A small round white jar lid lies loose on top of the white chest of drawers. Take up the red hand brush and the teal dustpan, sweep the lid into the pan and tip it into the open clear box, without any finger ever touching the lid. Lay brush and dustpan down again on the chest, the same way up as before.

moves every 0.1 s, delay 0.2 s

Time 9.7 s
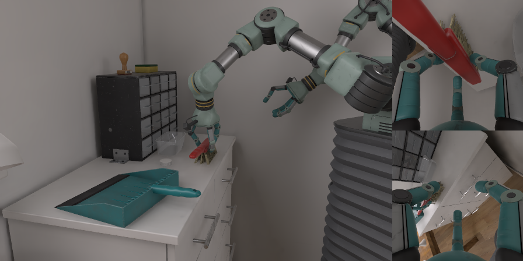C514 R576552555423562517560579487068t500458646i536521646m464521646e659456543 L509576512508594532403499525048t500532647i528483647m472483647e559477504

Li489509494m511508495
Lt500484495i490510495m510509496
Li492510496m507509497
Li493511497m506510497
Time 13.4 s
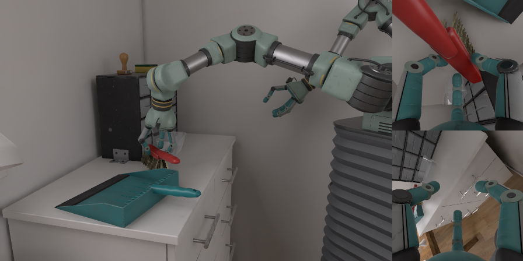C514 R576552555423562517560579487068t500458646i536521646m464521646e659456543 L469574484488595527410502456039t500533647i522487645m480487645e538491491

L529498512
L532498512
L534497511500495500500
L535497510500488500500
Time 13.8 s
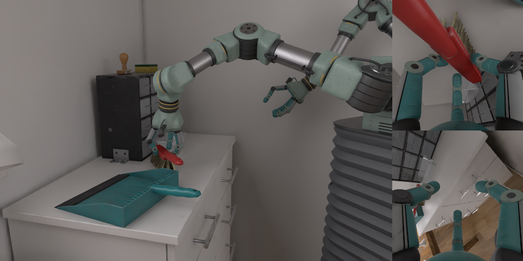C514 R576552555423562517560579487068t500458646i536521646m464521646e660456543 L476575488491595529407502464039t500533647i521487645m479487645e541489493

L535497510500482500500
L535498511500479500500e533498531
L535498512500478500500
L534499514501477500500
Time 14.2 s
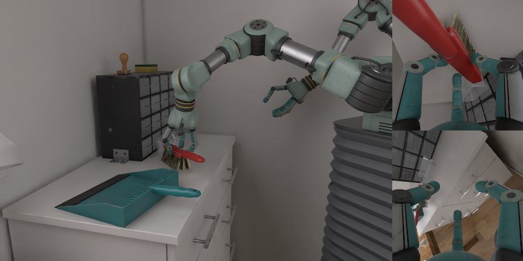C514 R576552555423562517560579487068t500458646i536521646m464521646e659456543 L487575491487595528412502452039t500533647i521487645m479487645e550486502

L533499516501477500500
L532499518501477501500
L530498520501478501500
L529499522501479501500
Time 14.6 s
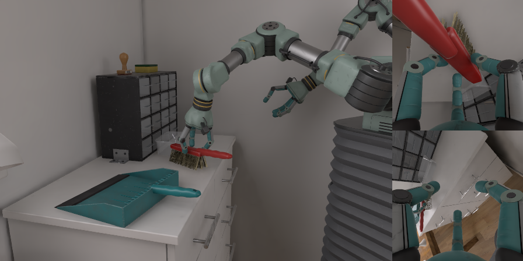C514 R576552555423562517560579487068t500458646i536521646m464521646e659455543 L498575496480595524427503431039t500533647i521487645m479487645e562486512

L527499524501481501500
L525499525501485501500e542516522
L522499527501490501500e538512517
L520499527e533509513
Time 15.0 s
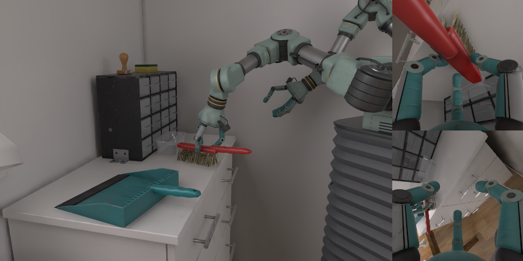C514 R576552555423562517560579487068t500458646i536521646m464521646e659455543 L507575504474595520446502416039t500533647i521487645m479487645e577491522

L517498524e526506509
L513495519500500501500e520504506
L507487511e513497502
L503481504e506491498
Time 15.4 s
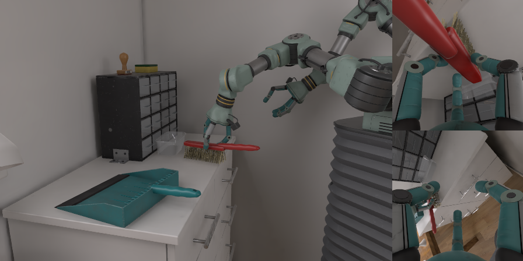C514 R576552555423562517560579487068t500458646i536521646m464521646e659455543 L512576512472594519451503413039t500533647i521487645m479487645e588494527

L501476499
L501478498
L501483498
hold
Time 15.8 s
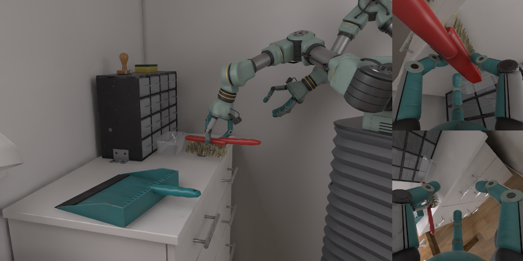C514 R576552555423562517560579487068t500458646i536521646m464521646e659455543 L513570514471594519451502413039t500533647i521487645m479487645e592491527

hold
hold
hold
Le497495497
Le494482491
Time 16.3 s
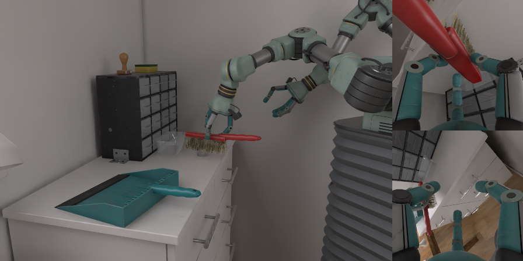C514 R576552555423562517560579487068t500458646i536521646m464521646e659456543 L513568514471594519451502413039t500533647i521487645m479487645e593489526

Le491471485
Le488464480
Le486464477
Le484464475
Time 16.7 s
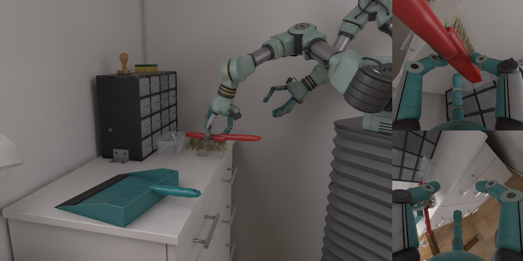C514 R576552555423562517560579487068t500458646i536521646m464521646e659456543 L513568514471594519451502413039t500533647i521487645m479487645e591484524

Le482466473
L502497504e487476479
L503498510e495489491
L505498521e506504505
